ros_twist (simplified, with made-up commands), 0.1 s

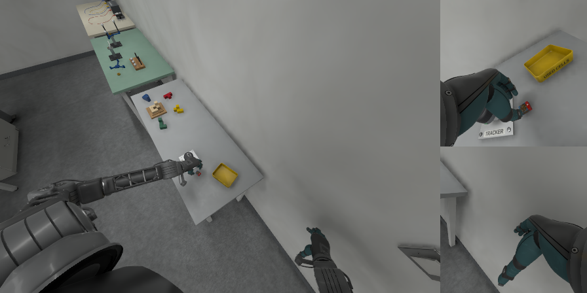R 413 -267 122, -1 0 -100, 100 0 -1, 96, tips 15 -12 123, 21 106 124, 4 106 125, -13 107 122. L 389 352 64, 5 0 -100, -100 7 -5, 34, tips 15 -22 124, 24 -71 125, 6 -72 125, -10 -40 67. Base. Head 37 59. Camera 214 41 876, 41 31 -86, 60 -80 0

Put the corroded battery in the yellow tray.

right_twist: {linear: {x: 0.000, y: 0.000, z: 0.000}, angular: {x: 0.00, y: 0.00, z: 0.00}}
right_gripper: {position: 0.096}
right_thumb: {thumb_x: 0.000, thumb_y: 0.000, thumb_z: 0.000}
right_index: {index_x: 0.000, index_y: 0.000, index_z: 0.000}
right_middle: {middle_x: 0.000, middle_y: 0.000, middle_z: 0.000}
right_ring: {ring_x: 0.000, ring_y: 0.000, ring_z: 0.000}
left_twist: {linear: {x: 0.004, y: 0.001, z: -0.009}, angular: {x: 0.00, y: 0.00, z: 0.00}}
left_gripper: {position: 0.034}
left_thumb: {thumb_x: 0.000, thumb_y: 0.000, thumb_z: 0.000}
left_index: {index_x: 0.000, index_y: 0.000, index_z: 0.000}
left_middle: {middle_x: 0.000, middle_y: 0.000, middle_z: 0.000}
left_ring: {ring_x: 0.000, ring_y: 0.000, ring_z: 0.000}
cmd_vel: {linear: {x: 0.000, y: 0.000}, angular: {z: 0.00}}
head: {pan: 0.00, tilt: 0.00}
